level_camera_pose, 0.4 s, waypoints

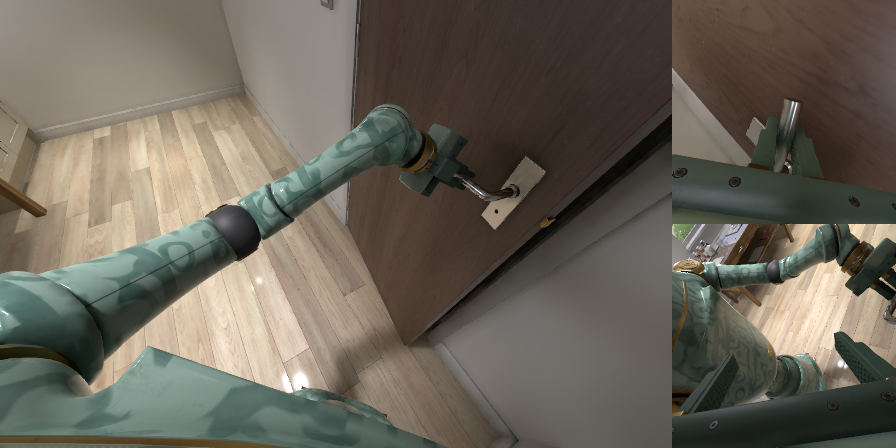R 282 112 109, -80 58 16, 39 31 87, 110. L 249 324 360, 84 53 12, 45 -80 40, 16. Camera 1323, 0 79 61, 100 0 0
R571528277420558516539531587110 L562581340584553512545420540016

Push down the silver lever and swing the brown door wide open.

L548577337584554503553417516000
